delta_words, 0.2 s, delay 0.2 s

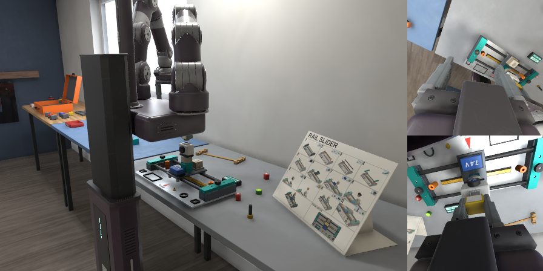R -79 346 1380, 0 100 0, -61 0 79, 35. L -189 216 1632, 0 100 0, 85 0 -53, 85. Base. Camera 567, 0 24 97, 100 1 0

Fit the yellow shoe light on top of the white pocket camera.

R down 3 near 1 tipnear 1 tipleft 2 close 34 L up 1 near 1 B500500500
